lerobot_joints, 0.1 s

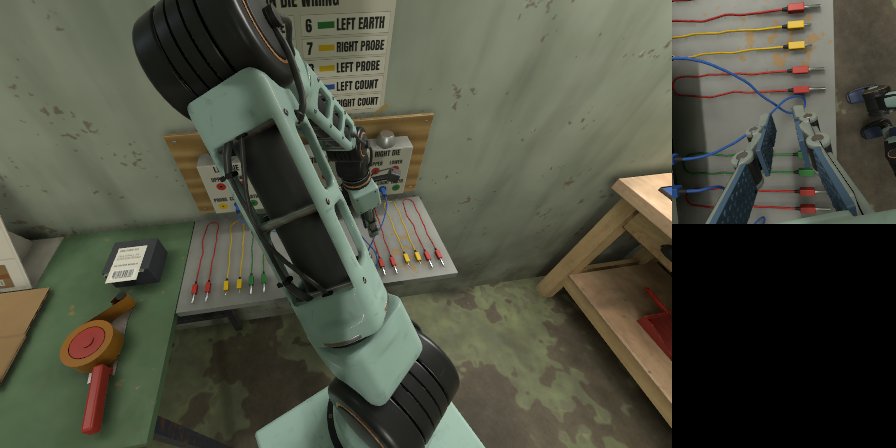R joints -18 37 -51 120 25 32 53, 398 -246 160, -3 -27 -96, -99 16 -2, 23. Torso joints 414. Camera -12 95 749, 58 -34 -74, -50 -87 0
{"j1.pos": -17.6, "j2.pos": 36.5, "j3.pos": -51.0, "j4.pos": 119.9, "j5.pos": 24.7, "j6.pos": 31.7, "j7.pos": 52.7, "grip.pos": 17, "t1.pos": 414.2}

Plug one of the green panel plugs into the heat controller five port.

{"j1.pos": -25.0, "j2.pos": 44.5, "j3.pos": -57.1, "j4.pos": 116.4, "j5.pos": 30.9, "j6.pos": 41.6, "j7.pos": 72.3, "grip.pos": 17, "t1.pos": 414.8}
